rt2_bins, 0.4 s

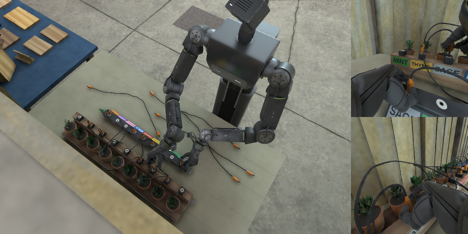R 649 -72 130, 63 39 -67, 57 -82 7, 2, tips 21 28 90, 17 48 91, 6 38 53, -8 36 47, -19 36 43. L 527 10 42, 56 -48 -68, -74 -65 -15, 1, tips 21 -30 90, 16 -49 91, 6 -38 53, -9 -37 47, -18 -35 43. Base. Camera 908 244 1314, -41 -29 -87, -58 81 0

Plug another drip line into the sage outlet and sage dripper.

0 131 126 128 124 90 134 255 128 128 128 128 128 128 128 128 128 128 128 128 128 128 128 128 128 128 128 128 128 255 128 128 128 128 128 128 128 128 128 128 128 128 128 128 128 128 128 128
